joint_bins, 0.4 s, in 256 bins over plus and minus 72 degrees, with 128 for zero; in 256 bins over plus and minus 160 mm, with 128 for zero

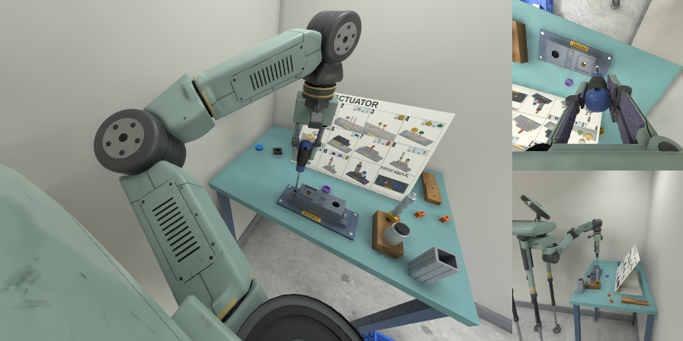R joints -79 113 63 104 59 108 124, 610 137 208, 0 0 -100, -33 94 0, 31. Torso joints 600. Base. Camera 226 45 485, 62 40 -68, 54 -84 0

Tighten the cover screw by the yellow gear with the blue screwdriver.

127 129 128 129 127 127 48 0 129 128 128 128
